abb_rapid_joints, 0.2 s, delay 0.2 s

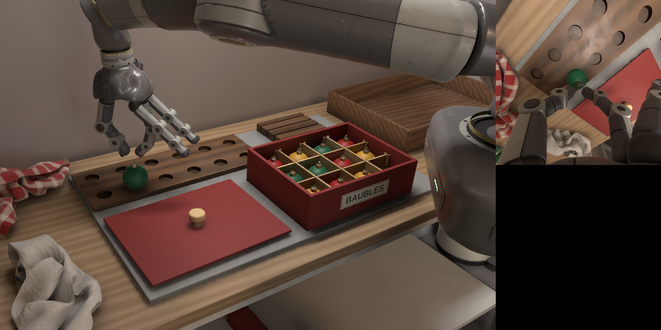R joints -14 78 -67 66 38 94 108, 709 -191 119, -8 1 -100, -100 3 8, 12, tips 0 -19 176, 30 125 157, 0 16 178, -30 125 157. Torso joints 816. Base. Camera 308 712 628, 15 -86 -49, -98 -19 3
MoveAbsJ [-14.2,78.5,-67.3,65.5,38.2,93.6,108.1], vmax, fine, tool0;
g_MoveTo 11.8;
Set_thumb [0.0,-18.9,175.8];
Set_index [30.3,124.6,157.2];
Set_middle [0.0,16.2,177.7];
Set_ring [-30.3,124.8,156.8];
Set_torso [816.1];
Set_base [0.0,0.0,0.0];

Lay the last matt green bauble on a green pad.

MoveAbsJ [-14.0,79.8,-66.5,65.7,39.9,91.6,108.5], vmax, fine, tool0;
g_MoveTo 15.4;
Set_thumb [0.0,-20.9,175.8];
Set_index [30.3,123.7,157.8];
Set_middle [0.0,18.2,177.7];
Set_ring [-30.3,124.7,156.9];
